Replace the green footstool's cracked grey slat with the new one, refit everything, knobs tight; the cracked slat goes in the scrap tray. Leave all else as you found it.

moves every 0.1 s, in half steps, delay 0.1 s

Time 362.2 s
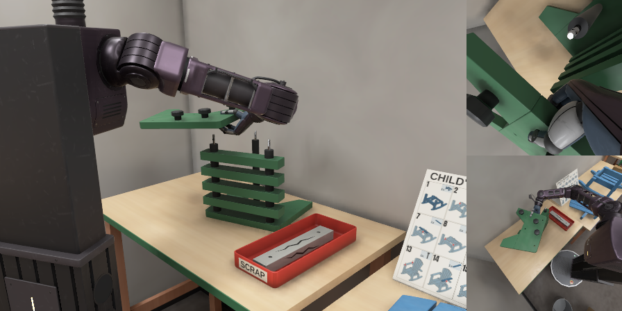C515 R489554571411481541485598513017t513518604i518547606m504547606r488546602l477544592e522530482

B526467457
B530460449
B530459448
B526466456
B518478471
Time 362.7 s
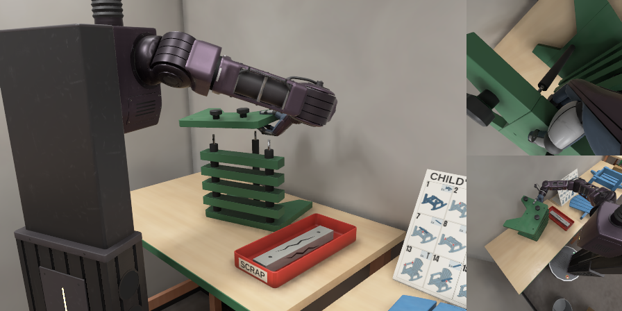C515 R526555564418481554487598515017t513518604i518547606m504547606r488546602l477544592e544530471

hold
hold
hold
hold
hold
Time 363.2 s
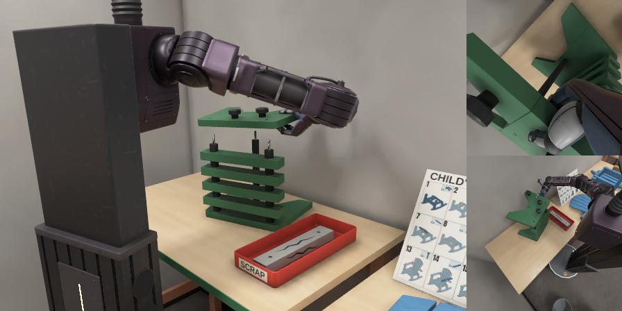C515 R535554560420482558488598515017t513518604i518547606m504547606r488546602l477544592e551530466

hold
hold
hold
hold
hold
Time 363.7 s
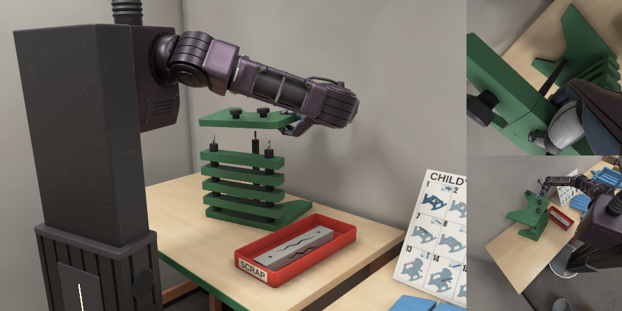C515 R536554560420481558488598515017t513518604i518547606m504547606r488546602l477544592e551530466

R497498499
R499508498503502508500
R502518499502502510500
R502526499501502512500
R500526500502502510500
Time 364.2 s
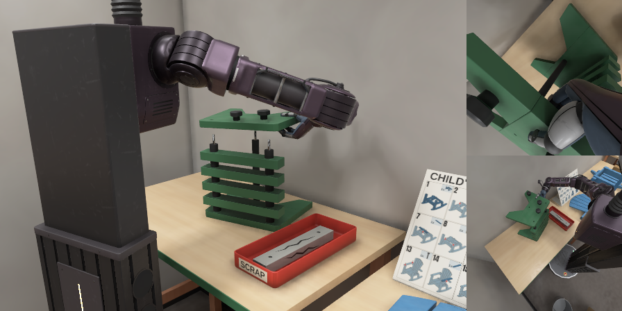C515 R537557560421480558487598515017t513518604i518547606m504547606r488546602l477544592e550532467

R497524499
R494516499
R494506499
hold
hold
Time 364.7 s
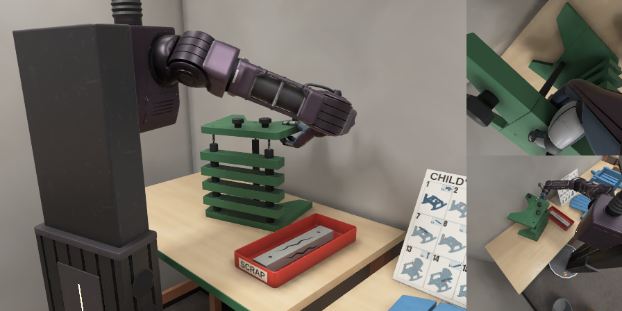C515 R537563560422478559485598515017t513518604i518547606m504547606r488546602l477544592e549535468

hold
R493492500
hold
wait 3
R494496499
R494498499
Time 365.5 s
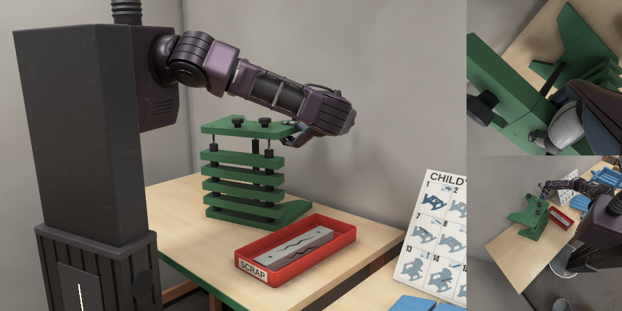C515 R537563560422478559485598515017t513518604i518547606m504547606r488546602l477544592e549535468

R494500499
R494502499
R494504499
R494504499
R496504501t503537485m501480487r503490495l499499500
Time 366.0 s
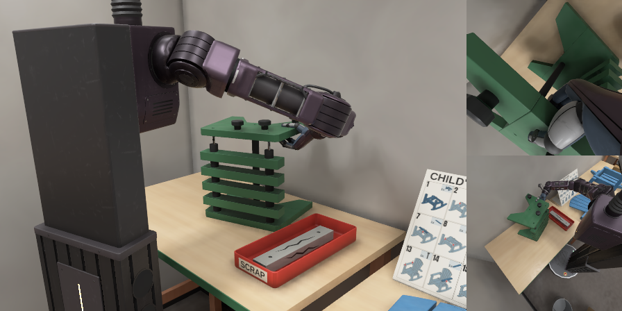C515 R537565560422478559485598515017t513518604i518547606m504547606r488546602l477544592e549536468

R497504499
R496504498
R496502498m502481488r501492496l500498499
R494498499
hold
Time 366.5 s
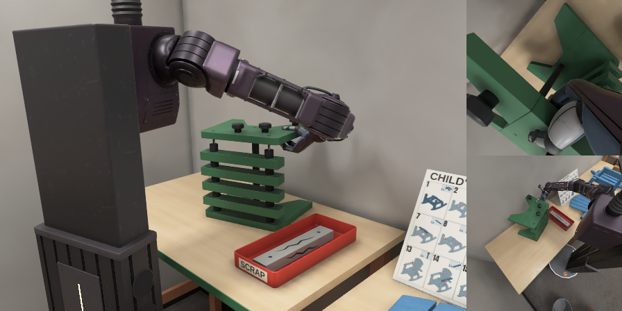C515 R537567560422478559485598515017t513518604i518547606m503547606r491546602l476544592e548537469

hold
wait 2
R494500499
R494504499
R494508499r500493497l501499500
R496506501
